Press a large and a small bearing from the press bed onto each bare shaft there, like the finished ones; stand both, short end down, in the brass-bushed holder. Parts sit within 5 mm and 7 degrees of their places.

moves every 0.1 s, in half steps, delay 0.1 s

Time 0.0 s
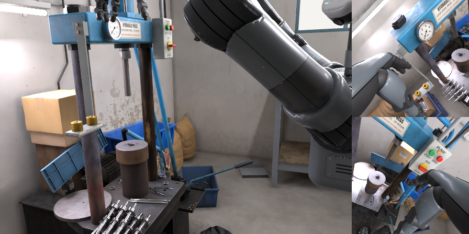C514 R535489539501600500415501552096t517487622i529606624m506607625r482607621e617503537 L470475442500600501585500447096t517513622i529394623m506393625r482393621e518484364

hold
R500506500 L500506500
R500520500e500518500 L500520500e500518500
R500536500e500536500 L500536500e500536500
R500546500e501546502 L500546500e499546498
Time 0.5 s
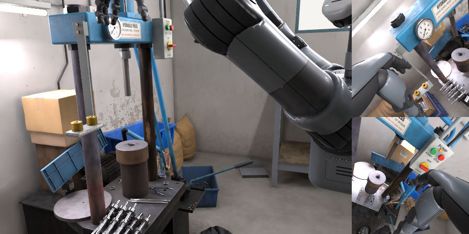C514 R535494538501600500415501552096t517487622i529606624m506607625r482607621e617507537 L470479442500600501585500447096t517513622i529394623m506393625r482393621e518488364

R500548500e502546503 L500548500e499544496
R500544500e501542502 L500544500e500542497
R500532500e498536497 L502532499e501536504
R500514500e493520495 Le502524509
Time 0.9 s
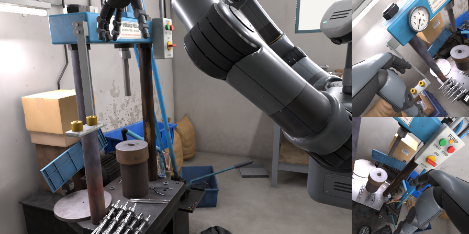C514 R535502539500600500415500552096t517487622i529606624m506607625r482607621e618514537 L470488442500600501585500447096t517513622i529394623m506393625r482393621e518496363

L500502500
R502498499
hold
hold
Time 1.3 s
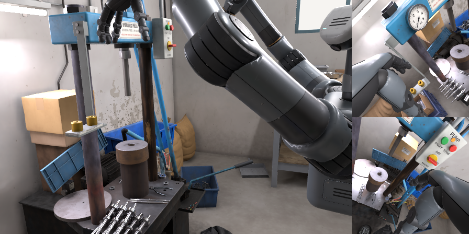C514 R535503538501600500415501552096t517487622i529606624m506607625r482607621e617517537 L470489442500600501585500447096t517513622i529394623m506393625r482393621e518499364

R488516494494498502500t500502501i500498501m500498500r500498500e507504502 L502518509498500504500
R472534487489496506500t500507502i499493501m500492500r501492500e508512507 L507538518493498511500
R453560476480492511500t500511501i499489501m500488500r501488500e503532513 L512568531489498519500
R440582466470488514500t500510501i499488500m500488500r501489500 L518592545489500524500
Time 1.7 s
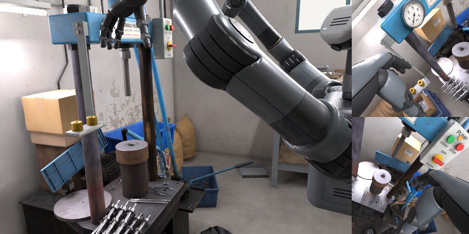C514 R529510535496600492413501549089t517493624i528599625m506600625r483599621e618520538 L471497445492600496585505448096t517513622i529394623m506393625r482393621e517501362

R435598457461488516500t500512500i499489500m500488500r501488500 L518612552490504526500
R436606449457490519500t500512500i499488500m500488500r501488500 L521620558490510526500e485524491
R439610443452494520500t500512500i499488500m500488500r501488500 L522622559491516520500e484522503
R445612441451496519500t500512500i499490500m500489500r501490500 L526620561493520516500e482524512
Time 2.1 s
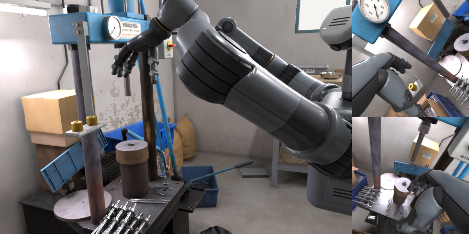C514 R515532523486591461409504542060t517508624i527584625m506585625r484585621e618536542 L474522457473596489580516442096t517513622i529394623m506393625r482393621e514506361

R450616440448500518500t500511500i500495500m500497500r500495500 L527622560496524514500e478528515
R453618438447504520500t500499500m500499500 L532620556497526512500
R457618437444506519500t500501500i500499500m500498500r500498500 L541618552499524511500
R462618433443510518500t501513498i499491499m500494499 L553616544500522513500
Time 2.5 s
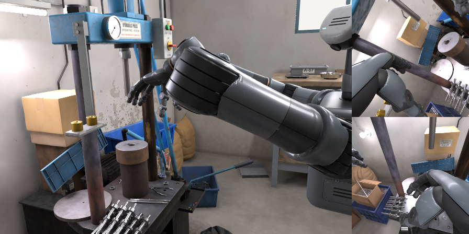C514 R505556509475567430409509541049t517514624i526579625m506580625r485579621e621557543 L480547470462592492567521429096t517513622i529394623m506393625r482393621e509513365

R465618433440514515500t500501500i500499500m500498500 L565614533506514513500e480534526
R470616434439516513500t500509499i500495500m500497500 L573608518510506512500e481534531
R476612435439520510500t499494500i500504500m500501500 L579600493513494513500e481538531
R479610435442522508500m500501500 L577588472516484510500e482538532
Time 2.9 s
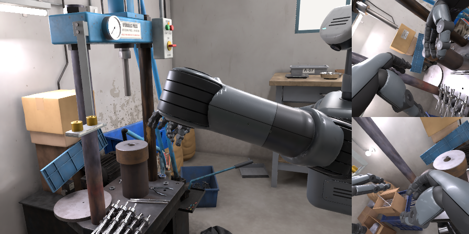C514 R499577495462532413413519545038t517521623i526574625m506577624r485578621e623575539 L493568475453588499560531426096t517513622i529394623m506393625r482393621e505518369

R484608441443524505500 L561568454514478504500
R489602448444524501500 L540548448510478500500
R496586460452524498500 L520532458505482496500e492528496
R503570472461522496500 L510518474502490496500e489562493
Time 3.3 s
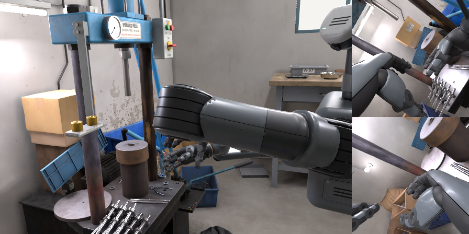C514 R495599483445492417422540548045t516516623i526578624m506578624r485578621e628603522 L505583465451587499570539440096t517513622i529394623m506393625r482393621e502528373

R507562479465522495500 L505512481500492497500e481618482
R513570482463526492500 L500514474499490496500e489650480
R523578484458532490500 L496518470501488494500e504652476
R534576488460536488500 L494520464502488493500e522652470
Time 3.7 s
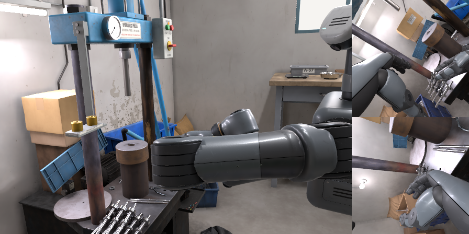C514 R497612480431476432433555549045t516516623i526578624m506578624r485578621e632610513 L506585460454589497575537445096t517513622i529394623m506393625r482393621e500548370

R541570493462538487500 L492526458502488490500e541652465
R547570498464542488500 L487534452502486486500e560650457
R556572496466544486500e542518459 L481540444503486482500e582644452
R563570496468548485500 L473548434504484479500e602632444
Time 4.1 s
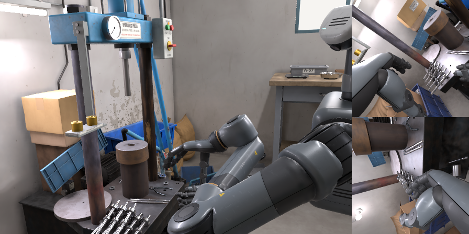C514 R506627480412468464454575547045t517516623i526578624m506578624r485578621e640613508 L504592451464593495583530453096t517513622i529394623m506393625r482393621e508580363

R569572496469552484500 L467556427503484475500e611610440
R573572492470554485500 L459568417503484469500e614584434
R577568490474556487500 L456576410504484463500e602550429
R577564487478558489500 L456578407503484462500
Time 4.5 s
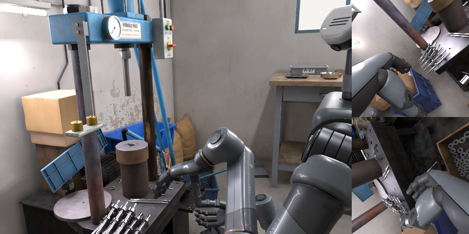C514 R523645481403477512484590540045t517516623i526578624m506578624r485578621e653620488 L497608431489599496593508465096t517513622i529394623m506393625r482393621e537606346

R577560487480560491500 L459574410501484463500
R576556483479562493500 L469556430500488472500
R575552481481562495500e495504417 L483538453498492481500
R574546477483562495500e487500423 L493518478498496491500
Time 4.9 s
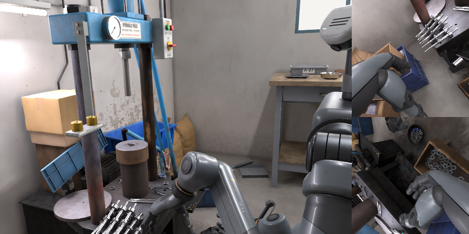C514 R540658479418488556505596528045t517516623i526578624m506578624r485578621e655621468 L491620415512599497596487474096t517513622i529394623m506393625r482393621e548607337

R572540475485562497500 L498506494
R570532472486560498500
R567526469487556500500
R553518473489544499500e483492453
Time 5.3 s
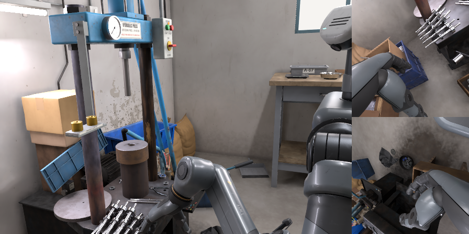C514 R557665474450497586516598513045t517516623i526578624m506578624r485578621e653620451 L491621415513599497596486474096t517513622i529394623m506393625r482393621e548607337

R535510483493530498500e485500484
R517504492497516500500e489502499
hold
hold
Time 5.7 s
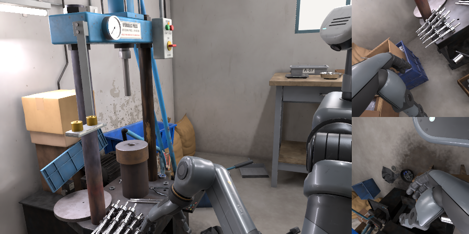C514 R563667472463500593519598507045t517516623i526578624m506578624r485578621e651620449 L491621415513599497596486474096t517513622i529394623m506393625r482393621e548607337

hold
B500500499
B501500494
B502500486
B502500477
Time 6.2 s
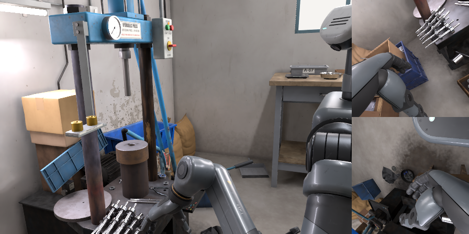C514 R563667473464500593519598507045t517516623i526578624m506578624r485578621e651620449 L491621417513599496595487473096t517513622i529394623m506393625r482393621e546607338

B503500469
L501498502 B504500462
L500500503 B505500456
R501502502 B506500450
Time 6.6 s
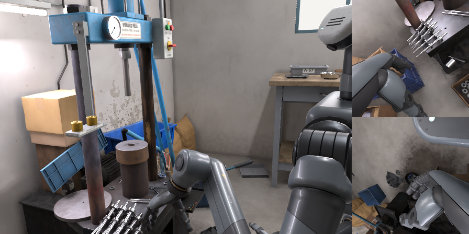C514 R569667479474500597519598505045t517516623i526578624m506578624r485578621e653620446 L491621432513599495592486463096t517513622i529394623m506393625r482393621e537607348

B507500444
B507500438
B508500432
L501498502 B509499428
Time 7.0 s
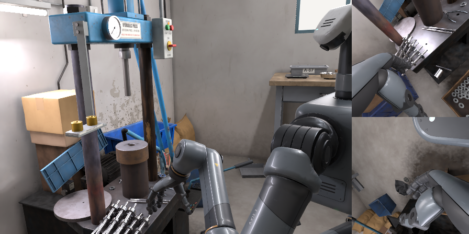C514 R579667489492500600520598501045t517516623i526578624m506578624r485578621e656620442 L494621457512599493583486447096t517513622i529394623m506393625r482393621e524607366

B509499424
B509499421
B509499419
B510499417
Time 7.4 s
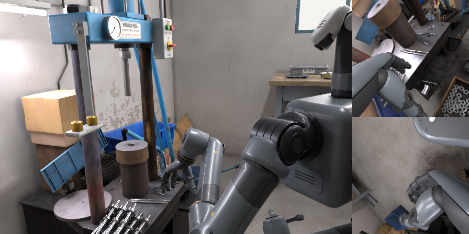C514 R595667499516500599520598497045t517516623i526578624m506578624r485578621e659620435 L504621488510599490569486429096t517513622i529394623m506393625r482393621e513607392

B510499416
B510499415
B510499415
B510499416
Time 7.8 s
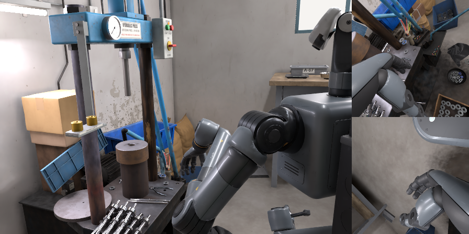C514 R614667506540500592518598492045t517516623i526578624m506578624r485578621e660620427 L523621517507599488549486414096t517513622i529394623m506393625r482393621e507607422

B509499419
B509499422
B508499426
B508499429
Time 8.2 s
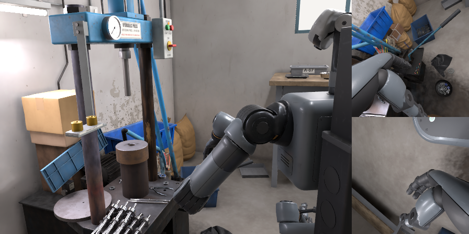C514 R631667507558500581516598488045t517516623i526578624m506578624r485578621e659620421 L545621537504599487529486405096t517513622i529394623m506393625r482393621e508607445

B508499434
L500500500 B508499439
B506499445
B505499450
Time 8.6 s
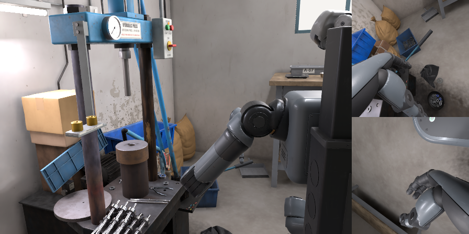C514 R648667505574500567513598485045t517516623i526578624m506578624r485578621e657620414 L570621553501599486508486401096t517513622i529394623m506393625r482393621e516607473

B505499457
L499500498 B504499464
B503499472
B503499478
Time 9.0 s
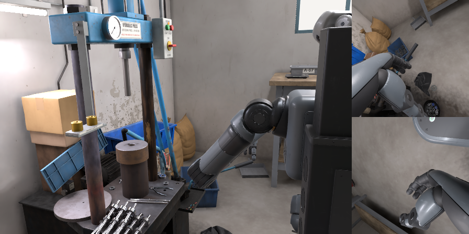C514 R656667502582500558511598484045t517516623i526578624m506578624r485578621e655620411 L585621559500599486497486401096t517513622i529394623m506393625r482393621e522607485

B502499486
R498500501 L498500501 B501499494
B504499501
B512500505
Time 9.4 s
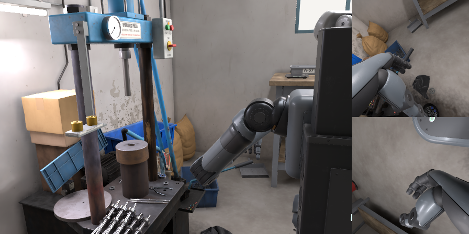C514 R658667502583500556511598483045t517516623i526578624m506578624r485578621e654620411 L588621560499599487494487401096t517513622i529394623m506393625r482393621e524607489

B523500510
B534500516
B543501522
L498502501 B551501526
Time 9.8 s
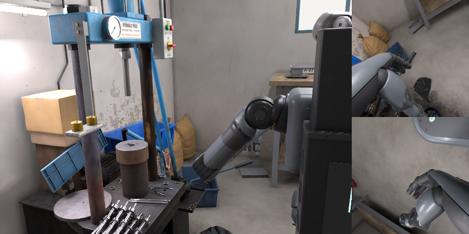C514 R661667516581500558511598484045t517516623i526578624m506578624r485578621e660620425 L589621572500599487497487401096t517513622i529394623m506393625r482393621e527607499

B557502527
B562502528
B566502530
B568503528
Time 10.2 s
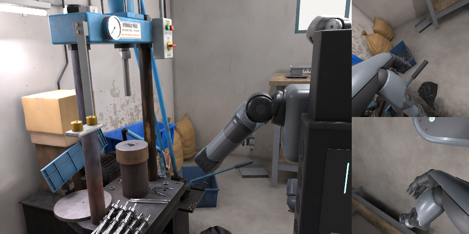C514 R663667544577500564512598485045t517516623i526578624m506578624r485578621e669620454 L587621595501599487505487401096t517513622i529394623m506393625r482393621e530607517

B568503528
B565503526
B561502523
B556502521
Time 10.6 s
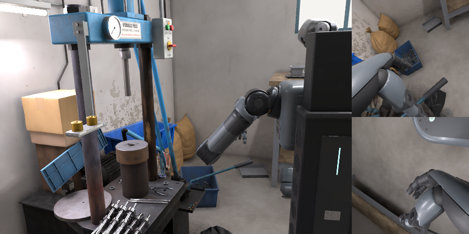C514 R663667572572500570514598485045t517516623i526578624m506578624r485578621e674620478 L583621617502599486512486402096t517513622i529394623m506393625r482393621e532607532

B549502518
L502498499 B541502515
B532501510
B522501505
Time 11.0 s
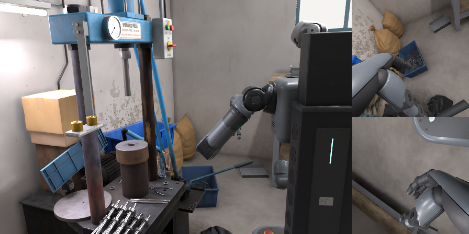C514 R661667594568500574514598486045t517516623i526578624m506578624r485578621e678620503 L579621634503599486518486403096t517513622i529394623m506393625r482393621e533607548

B511501502
B502501503
B499501510
B499501521
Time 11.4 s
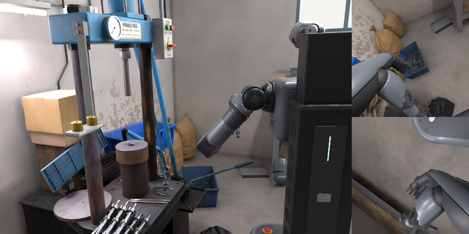C514 R661667598567500574515598487045t517516623i526578624m506578624r485578621e679620509 L578621637503599487519486403096t517513622i529394623m506393625r482393621e533607552

B499501533
L497500500 B498501542
L498500497500498500500 B498501551
B498501559
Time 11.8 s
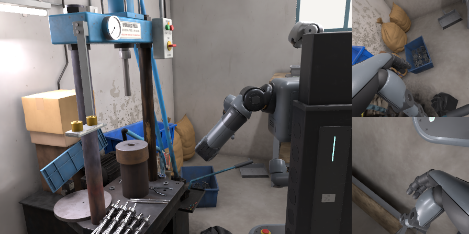C514 R653667600559500581516598488045t517516623i526578624m506578624r485578621e680620512 L567621631504599487528486405096t517513622i529394623m506393625r482393621e531607544

R498500501 L500500500 B498501564
B498501570
B497501575
L499500498 B497501579
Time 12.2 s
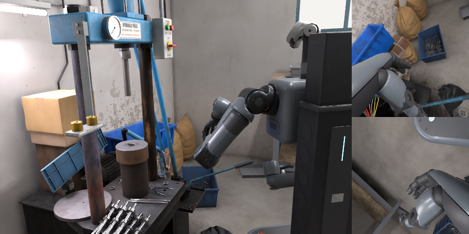C514 R637667601542500591518598491045t517516623i526578624m506578624r485578621e681620521 L547621615507599488547486413096t517513622i529394623m506393625r482393621e529607523

R499500498500498500500 B497501581
B497501582
B496501581
B496501580
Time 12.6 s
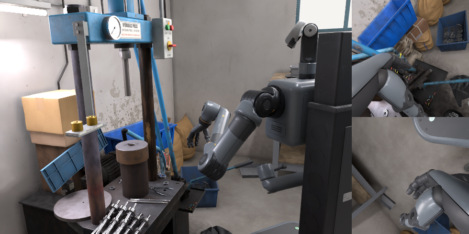C514 R615667598516500599520598496045t517516623i526578624m506578624r485578621e679620533 L525621587510599490569486428096t517513622i529394623m506393625r482393621e533607491

B497501578
B497501573
R501500502 B497501566
B497501559
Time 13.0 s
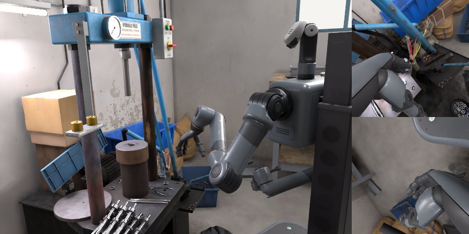C514 R599667591494500600520598501045t517516623i526578624m506578624r485578621e675620542 L513621561511599493582486445096t517513622i529394623m506393625r482393621e542607469

B497501551
L500500503 B497501542
B498501533
B499501523
